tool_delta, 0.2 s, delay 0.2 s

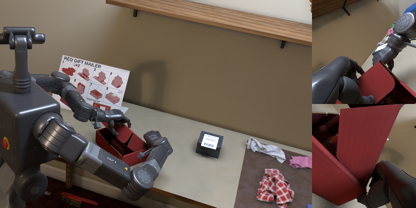R 95 1057 1489, 10 84 54, -50 -42 75, 11, tips 15 28 124, 15 65 125, 7 43 74, -10 40 66, -22 39 59. L -43 948 1447, 44 87 23, -78 50 -38, 35, tips 15 -12 124, 15 -80 126, 6 -43 74, -10 -40 66, -22 -39 59. Base. Camera 1114, 6 48 87, 99 -12 0

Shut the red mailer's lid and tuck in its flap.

R500500500500500500499t501500500i500500500m500500500r500500500l500500500 L499513528504500500498t501499500i500500500m500500500r500500500l500500500 B500500500
